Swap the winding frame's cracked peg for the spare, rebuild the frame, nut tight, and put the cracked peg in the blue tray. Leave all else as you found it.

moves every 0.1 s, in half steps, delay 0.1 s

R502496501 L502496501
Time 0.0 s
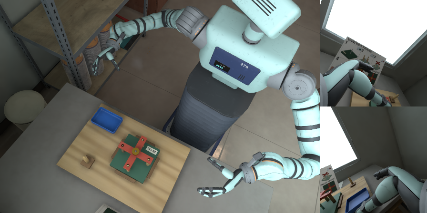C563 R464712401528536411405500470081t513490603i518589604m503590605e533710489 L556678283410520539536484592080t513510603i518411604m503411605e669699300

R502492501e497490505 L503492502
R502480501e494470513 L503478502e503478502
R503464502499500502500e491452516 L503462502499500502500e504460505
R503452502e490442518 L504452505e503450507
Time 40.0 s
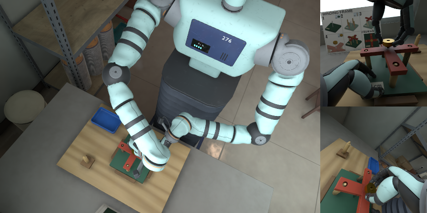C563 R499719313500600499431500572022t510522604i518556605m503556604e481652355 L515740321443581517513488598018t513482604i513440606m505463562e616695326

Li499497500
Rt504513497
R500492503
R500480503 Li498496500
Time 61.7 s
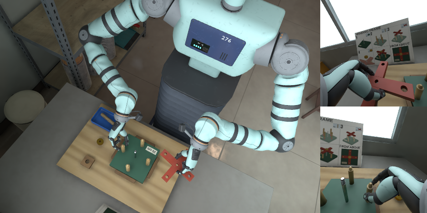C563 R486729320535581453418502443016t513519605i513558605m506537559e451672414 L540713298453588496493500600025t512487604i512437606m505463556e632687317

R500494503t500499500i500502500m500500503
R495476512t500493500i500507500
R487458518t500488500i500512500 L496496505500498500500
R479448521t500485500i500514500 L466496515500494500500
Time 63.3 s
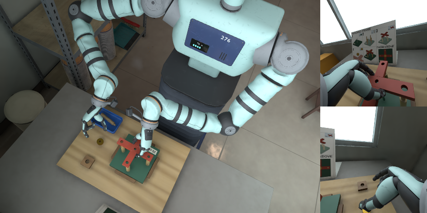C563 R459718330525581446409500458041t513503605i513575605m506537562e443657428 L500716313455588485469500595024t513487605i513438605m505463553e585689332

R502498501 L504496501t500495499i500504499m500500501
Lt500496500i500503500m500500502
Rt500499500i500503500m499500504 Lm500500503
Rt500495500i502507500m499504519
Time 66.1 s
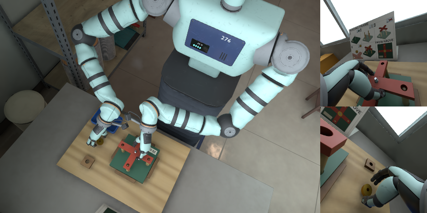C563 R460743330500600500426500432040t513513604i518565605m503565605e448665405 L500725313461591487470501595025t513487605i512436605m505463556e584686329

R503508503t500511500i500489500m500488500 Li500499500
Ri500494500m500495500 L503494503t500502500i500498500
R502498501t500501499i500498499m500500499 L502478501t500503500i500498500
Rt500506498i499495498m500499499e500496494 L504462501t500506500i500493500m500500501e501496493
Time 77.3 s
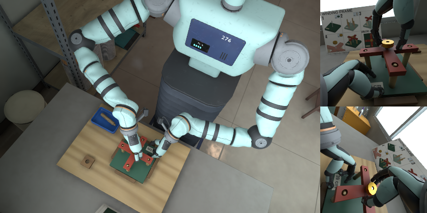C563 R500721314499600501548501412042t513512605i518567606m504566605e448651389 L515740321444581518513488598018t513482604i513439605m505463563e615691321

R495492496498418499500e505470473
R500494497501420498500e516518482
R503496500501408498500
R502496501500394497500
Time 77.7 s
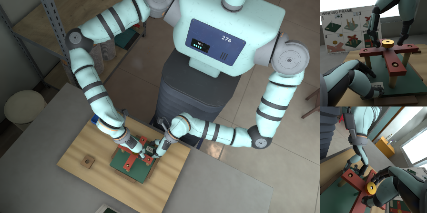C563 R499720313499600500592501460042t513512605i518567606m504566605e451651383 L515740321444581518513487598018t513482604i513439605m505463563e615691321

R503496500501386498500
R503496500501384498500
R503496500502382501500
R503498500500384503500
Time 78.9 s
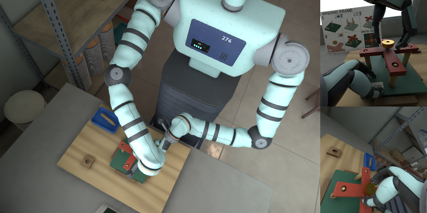C563 R499720313501600500444500583041t513512605i518566606m504566605e484653355 L515740321444581518513487598018t513482604i513440606m505463563e615691321

R502498501499384502500t500505499i500496499m500498500e461528533
R502498501499386502500i500497500m500499500
R502498501500422500500t500499500i500498500m500497500
R500498503499470502500t500508499i500493499m500495499
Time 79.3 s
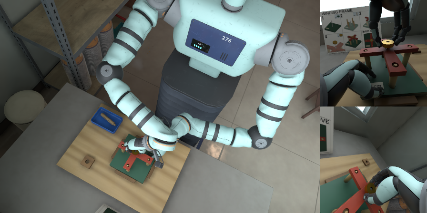C563 R500720313500600500401500513028t513519604i518558606m504560605e476659362 L515740320444581518513487598018t513482604i513440605m505463563e615691321

R502500501500528500500t501516497i500489497m500494498
R500500500500584500500t501521494i500486495m500494497
R500498500500610500500m500495498
R500496500500618500500t504520494i499486496m500495499
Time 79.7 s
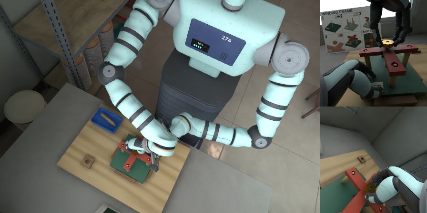C563 R499720313500600500416500555022t510522604i519555605m503555604e480655357 L515740321444581518513487598018t513482604i513439605m505463563e614691321

R499496502500618500500
R500496503500618500500t506519494
R500498503500618500500
R499498502500616500500
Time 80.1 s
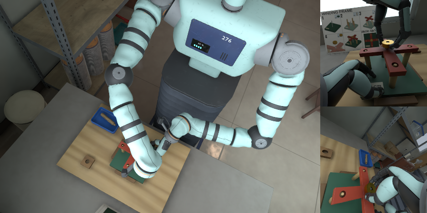C563 R500720313500600500480500598022t511522604i519556606m503555605e485651353 L515740320444581518513487598018t513482604i513440605m505463563e614691321

R499498502500616500500
R499498504498618499500
R499498504498618499500
R499498504500618500500
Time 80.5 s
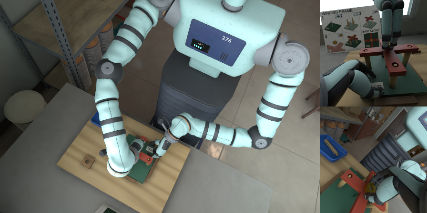C563 R500720313499600500572500569021t512522604i519556606m503555605e472652361 L515740320444581518513487598018t513482604i513440605m505463563e615691321

R500498503498618499500
R500498503498618499500t505518494
R500498503498618499500e429492579
R499498502498616499500
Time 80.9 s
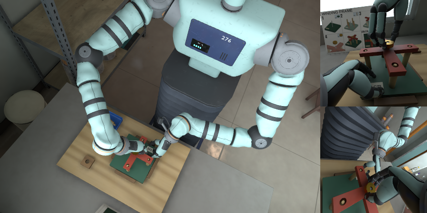C563 R500720313498600501599502486022t512522604i519556606m503555605e455651377 L515740321444581518513487598018t513482604i512439605m505463563e615691321

R499498502498604499500
R500498503497586497500 Li499496500
R502498504498578499500
R506500505500578497500e491520529 Li499496501
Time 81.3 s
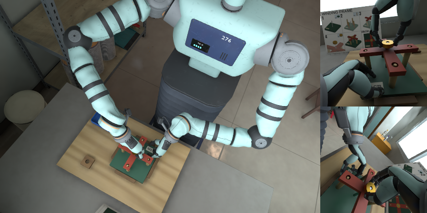C563 R499720313499600501566501425021t513522604i519556606m503555605e449643384 L515740321444581518513487598018t513482604i513439605m505463563e615691321

R505500504498582499500e501588551
R503498503499590502500t506519494i498485495
R502498501499604502500
R503498500497614500500
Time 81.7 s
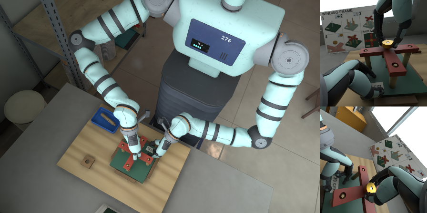C563 R500720313500600502503502400022t513522604i517556606m503555605e451661391 L515740321444581518513488598018t513482604i513440606m505463563e615691321

R503498500497618503500
R503498500497618503500t503515496i500488496m500497499 Li499495500
R501498498499618502500t500505499i500496499m500499500
R501498498500610503500t499500500i500501500m500501500
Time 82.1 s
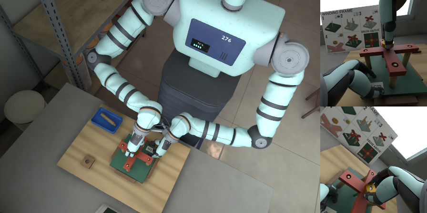C563 R499720313502600500423501436022t514521604i517556605m503554605e468679385 L515740321444581518513487598018t513482604i513439605m505463563e615691321

R503498500502566504500t500499500i500502500m500502500
R503498500500522503500t501499500i500503500m500503500
Rt501498500i500502500m500503500
Rt501495500i500506500m500506500
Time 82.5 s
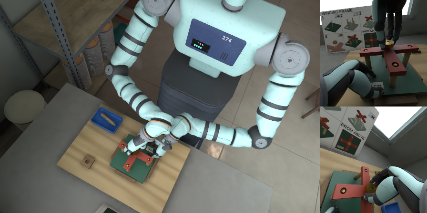C563 R500720313501600500408501461028t514519604i517559606m503558605e479685383 L515740321444581518513487598018t513482604i513439605m505463563e614691321

Rt500492500i500508500m500509500
Rt499494500 Li498496501
Rm501504500
R502496501499490502500e481488497
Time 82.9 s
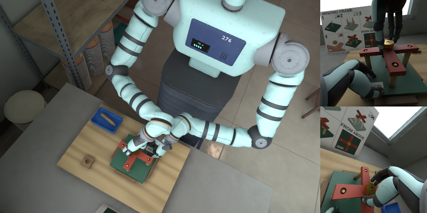C563 R500720313500600500408500461042t513512604i517567606m503566605e479685382 L515740321444581518513487598018t513482604i513440606m505463563e615691321

R502496501500446500500
R499498502500404500500 Li498495500
R497498503500386500500
R499496504501382498500
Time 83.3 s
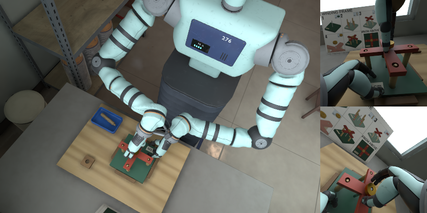C563 R500721313499600500447499415043t513512604i517567606m504566605e461673387 L515740320444581518513487598018t513482604i513440605m505463563e615691321

R502496504500382497500e429418534
R502496501501386496500
R502496501501396496500
R500494500500406497500e478416476
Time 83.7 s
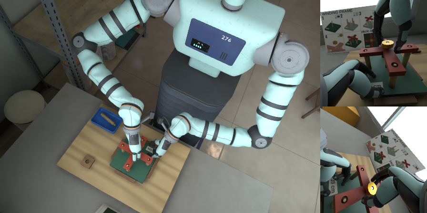C563 R500721313499600501529501404043t513512604i517567606m504566605e449655390 L515740321444581518513487598018t513482604i512439605m505463563e615691321

R497494500500414497500
R497494497500422497500
R498494496498424499500e513510482
R501494498500414497500
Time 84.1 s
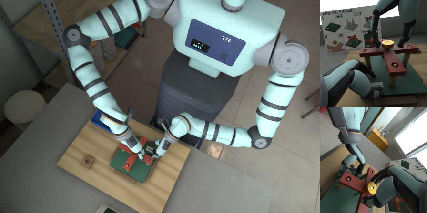C563 R499721313499600500580501439043t513512604i517567606m504566605e449647384 L515740321444581518513487598018t513482604i512439605m505463563e614691321

R502496501501398498500
R503496500501388498500
R503496500501384498500 Li499495501
R503498500500384500500
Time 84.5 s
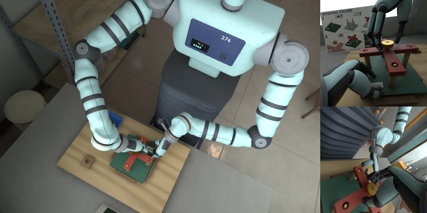C563 R499720313501600500598499518043t513512604i517567606m504566605e460654373 L515740321444581518513488598018t513482604i512439605m505463563e615691321

R501498498500382503500
R500496500500382503500e591488425
R502496501500384503500
R500496500500384506500 Li499495500
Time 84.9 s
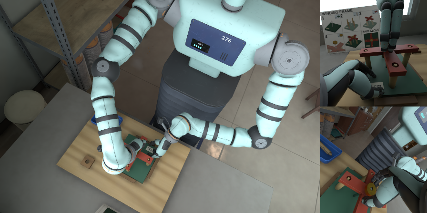C563 R499720313502600499557499582043t513512604i517567606m504566605e474653360 L515740321444581518513487598018t513482604i513440606m505463563e615691321

R500498500500382506500
R500498500499384504500
R500498500499384504500
R500498500500384503500t500506500i501495500m500495500e492506506
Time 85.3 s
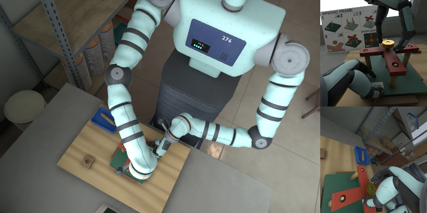C563 R499720313501600500461500592043t513512604i517567606m504566605e484653355 L515740321444581518513487598018t513482604i513440605m505463563e615691321

R500498500499384502500t500512500i501489500m500490500e477502512
R500496500499384502500t500503500i500498500m500499500
R502496501499384502500t500508499i500495499m500498500 Li498495501
R502498501499408502500t500499500i500495500m500496500
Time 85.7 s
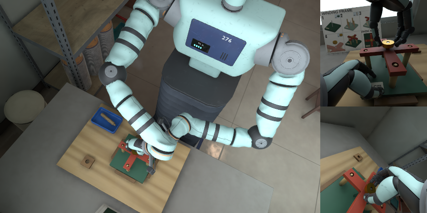C563 R500720313500600500407500536030t513519604i518561606m504561605e479655358 L515740321444581518513487598018t513482604i513439605m505463563e614691321

R499498502499456502500t500498500m500495500
R499500502500510500500i500501500m500495500
R500500500500568500500t500506499i499496498m500500499
R503498500500604500500t501513498i499493498m500499499
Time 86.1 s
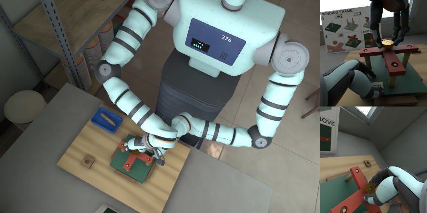C563 R499720313500600500402500520027t513518604i518558606m504556605e475659363 L515740321444581518513488598018t513482604i513439606m505463563e615691321

R500496500500616500500t501518495i499489497m500497498
R499496502500618500500t503519495i500488497m500495499 Li498495500
R497496503500618500500i500487496
R497494503500618500500t504518495m500495499
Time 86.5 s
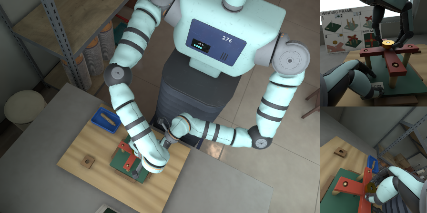C563 R500721313500600500452500588022t511522604i518556605m504556605e484652354 L515740320444581518513487598018t513482604i513440605m505463563e614691321

R497496503500618500500
R500496503498618499500m500496498
R500496503498618499500
R497496503500618500500
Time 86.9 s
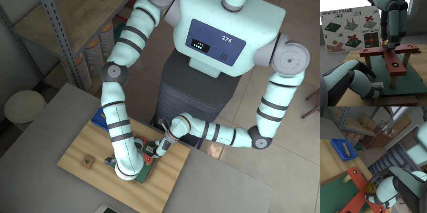C563 R500721313500600500550500587022t512522604i519556605m503555604e478651357 L515740320444581518513487598018t513482604i513440605m505463563e615691321

R499496504500618500500
R500496503500618497500
R500496503500616497500t505518494
R500496503498618499500e425494581
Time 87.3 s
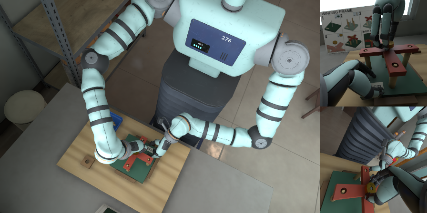C563 R500721313499600500599501516022t511522604i519556605m503555604e460652372 L515740321444581518513487598018t513482604i512440605m505463563e615691321

R500496503498618499500
R500496503498608499500
R500496503498590499500e471454525
R502496501498576499500
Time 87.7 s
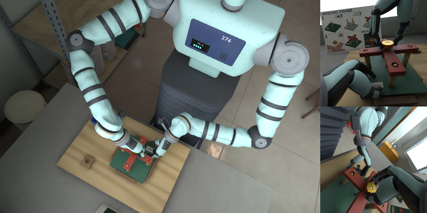C563 R499721313498600501584502446022t512523604i519557605m503556604e451648382 L515740321444581518513487598018t513482604i512439605m505463563e615691321

R505498504500572497500e488490516
R507498504500576497500e493560542
R503496503498584499500e504594548
R502496501497594500500t507518495 Li499494501
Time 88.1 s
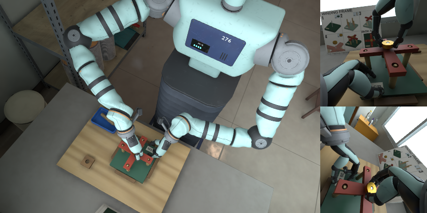C563 R500721313500600501533501406022t511522604i519557605m503556604e449653390 L515740320444581518513487598018t513482604i512440605m505463563e615691321

R503496500499606502500
R503496500499616502500
R503496497497618503500
R503496497497618503500t502510498i499492498m500498500
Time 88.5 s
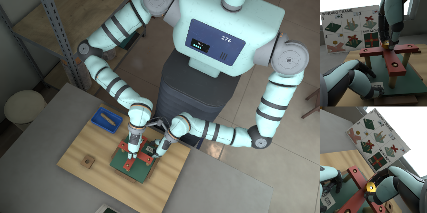C563 R499721313501600501451501413022t514522604i519557605m503555604e459670387 L515740321444581518513488598018t513482604i513439605m505463563e615691321

R501496498499618502500t499501500i500499500m500501500
R501496498500594503500t499500500i500501500m500502500
R503498500499548504500t500500499i500502500m500503500e556530485
Rt501500499i500503500m500503500 Li499495500
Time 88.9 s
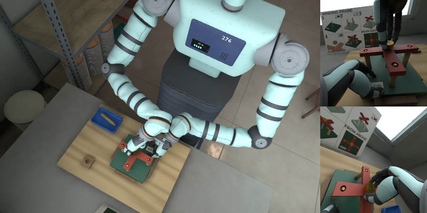C563 R500721313501600500409501459025t512520605i519558605m503557604e475683382 L515740321444581518513487598018t513482604i513439606m505463563e614691321

Rt501499499i500503500m500503500
Rt501492500i500508500m500508500
Rt500491500
Rt500493501i499505500m500505501
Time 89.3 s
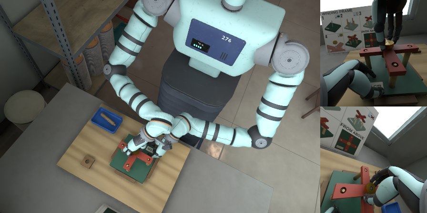C563 R500721313500600500408500461039t513514604i519565605m503564604e477683382 L515740321444581518513487598018t513482604i513439605m505463563e615691321

Rt499498501m500502501 Li498496501
R500496500500470500500
R500496500501422498500t500501500
R500498503501392498500
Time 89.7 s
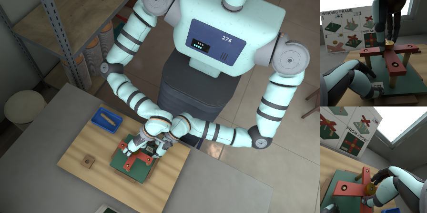C563 R500721312500600500416500446043t513512605i518567605m503566605e474681382 L515740321444581518513487598018t513482604i513439606m505463563e614691321

R499498504500382500500
R499496504501382498500e422418536
R500496503500382497500
R502496501500388497500
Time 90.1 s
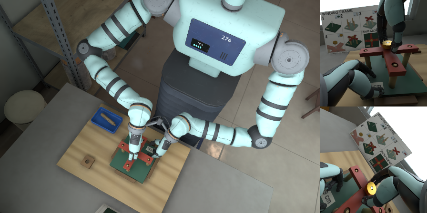C563 R500721313499600501489501401042t513512605i518567605m503566605e455665389 L515740321444581518513488598018t513482604i512439606m505463563e615691321

R502496501500402497500e472416484
R499494502501412496500 Li499496500
R496494499500418497500
R495494496498424499500e509498484
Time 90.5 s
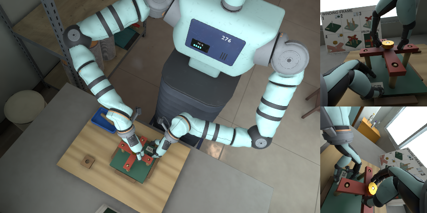C563 R500721314499600501559501419042t513512605i518567605m503566605e448647387 L515740320444581518513488598018t513482604i513440605m505463563e615691321

R500494497501424498500e517542493
R502496501501410498500
R502498501500394497500
R503496500501386498500
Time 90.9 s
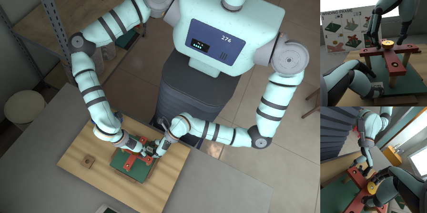C563 R499721313499600500596501472042t513512605i518567605m503566605e452651382 L515740321444581517513488598018t513482604i513439605m505463563e615691321

R503496500500384500500
R501498498502384501500
R500498500500384503500
R500496500499384504500e587486433
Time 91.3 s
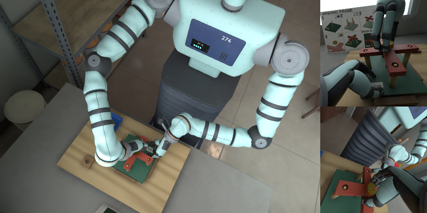C563 R499721313502600500582499557042t513512605i518567605m503566605e467655367 L515740320444581518513487598018t513482604i513440605m505463563e615691321

R500496500499382504500
R500496500500382506500
R500498500500382506500
R498496499499384504500e519494487
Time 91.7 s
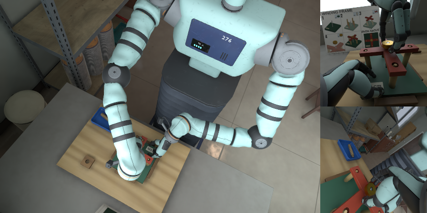C563 R499721313502600500495500600042t513512605i518567605m503566605e484653355 L515740320444581518513487598018t513482604i513439605m505463563e614691321

R499496502499384504500t500502500i500498500m500498500
R499498502500384503500t500507500i500493500m500492500
R500498500499384502500t500512500i500488500m500489500
R502498501499384502500t500505499i500497499m500498499
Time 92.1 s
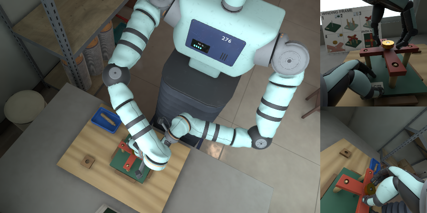C563 R499721313501600501426500567034t513516605i518563605m503562605e482653355 L515740320444581518513487598018t513482604i513439605m505463563e615691321

R500498500499388502500t499500500i500499500m500499500 Li498495501
R500498500499426502500t499499500i500497500m500497500
R499498502499476502500t500507499i500494500m500496500
R499500502500536500500t501515496i500490497m500494498 Li498496500
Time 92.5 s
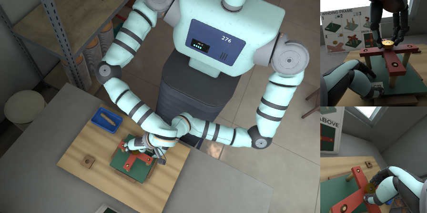C563 R499720313500600500400500506026t513519605i518557605m503557605e475663365 L515740321444581518513488598018t513482604i513439606m505463563e615691321

R500500500500588500500t502521494i499488496m500494497
R500498500500612500500
R499496502500618500500i499488497m501495499
R499496502500618500500
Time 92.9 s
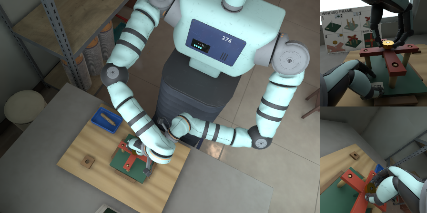C563 R499721313500600500424500565022t511522604i517556605m503555604e480656357 L515740320444581518513487598018t513482604i513439605m505463563e614691321

R499496502500618500500t505519495
R497496503500618500500
R497498503500618500500
R499498502500618500500
